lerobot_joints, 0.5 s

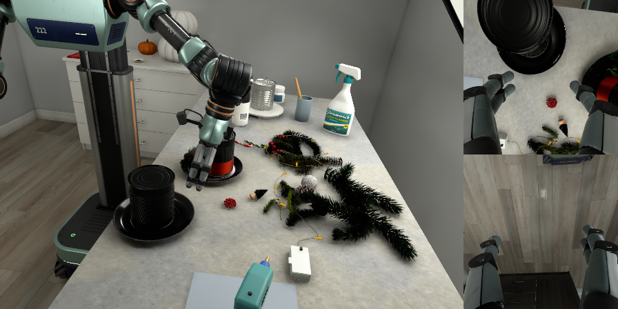R joints 25 0 82 0 -107 -90, 544 -237 -7, 0 0 -100, 0 100 0, 126, tips 0 -75 146, 12 74 147, -12 74 147. L joints 28 52 70 62 -103 -7, 508 539 115, 10 -25 -96, -99 -10 -8, 90, tips 0 57 146, 12 -50 147, -12 -50 147. Torso joints 692. Camera 1108 673 505, -87 -9 -48, -13 99 7
{"right_j1.pos": 24.9, "right_j2.pos": 0.0, "right_j3.pos": 82.5, "right_j4.pos": 0.0, "right_j5.pos": -107.3, "right_j6.pos": -90.0, "right_grip.pos": 100, "right_thumb_x.pos": 0.0, "right_thumb_y.pos": -74.9, "right_thumb_z.pos": 145.6, "right_index_x.pos": 11.5, "right_index_y.pos": 73.6, "right_index_z.pos": 146.7, "right_middle_x.pos": -11.5, "right_middle_y.pos": 73.6, "right_middle_z.pos": 146.7, "left_j1.pos": 27.9, "left_j2.pos": 52.0, "left_j3.pos": 70.4, "left_j4.pos": 62.0, "left_j5.pos": -102.7, "left_j6.pos": -6.9, "left_grip.pos": 71, "left_thumb_x.pos": 0.0, "left_thumb_y.pos": 56.7, "left_thumb_z.pos": 145.6, "left_index_x.pos": 11.5, "left_index_y.pos": -50.2, "left_index_z.pos": 146.7, "left_middle_x.pos": -11.5, "left_middle_y.pos": -50.2, "left_middle_z.pos": 146.8, "t1.pos": 692.2}

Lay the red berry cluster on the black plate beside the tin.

{"right_j1.pos": 24.9, "right_j2.pos": 0.1, "right_j3.pos": 82.4, "right_j4.pos": 0.0, "right_j5.pos": -107.3, "right_j6.pos": -90.0, "right_grip.pos": 100, "right_thumb_x.pos": 0.0, "right_thumb_y.pos": -74.9, "right_thumb_z.pos": 145.6, "right_index_x.pos": 11.5, "right_index_y.pos": 73.6, "right_index_z.pos": 146.8, "right_middle_x.pos": -11.5, "right_middle_y.pos": 73.6, "right_middle_z.pos": 146.8, "left_j1.pos": 20.8, "left_j2.pos": 53.3, "left_j3.pos": 68.5, "left_j4.pos": 50.0, "left_j5.pos": -97.1, "left_j6.pos": -35.7, "left_grip.pos": 42, "left_thumb_x.pos": 0.0, "left_thumb_y.pos": 40.6, "left_thumb_z.pos": 139.6, "left_index_x.pos": 11.5, "left_index_y.pos": -28.1, "left_index_z.pos": 130.4, "left_middle_x.pos": -11.5, "left_middle_y.pos": -28.1, "left_middle_z.pos": 130.4, "t1.pos": 692.2}
